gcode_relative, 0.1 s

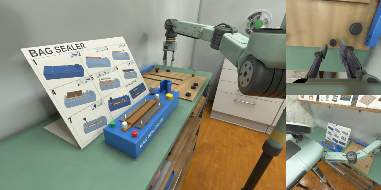R 682 -498 66, 0 1 -100, 100 4 0, 34. Base. Camera 323 460 323, 46 -77 -45, -86 -51 0

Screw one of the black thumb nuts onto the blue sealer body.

G91 G1 X0.0 Y0.2 Z-0.4
